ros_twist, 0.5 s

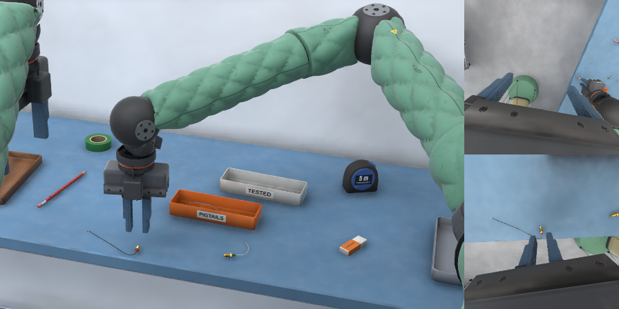R 690 -411 57, -1 0 -100, -98 -18 1, 20. L 767 -153 325, 0 0 -100, 0 -100 0, 110. Camera 263 739 819, 19 -87 -45, -97 -24 4

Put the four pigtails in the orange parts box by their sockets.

right_twist: {linear: {x: 0.003, y: 0.000, z: -0.077}, angular: {x: 0.00, y: -0.01, z: -0.06}}
right_gripper: {position: 0.020}
left_twist: {linear: {x: 0.000, y: -0.001, z: 0.000}, angular: {x: 0.00, y: 0.00, z: 0.00}}
left_gripper: {position: 0.110}
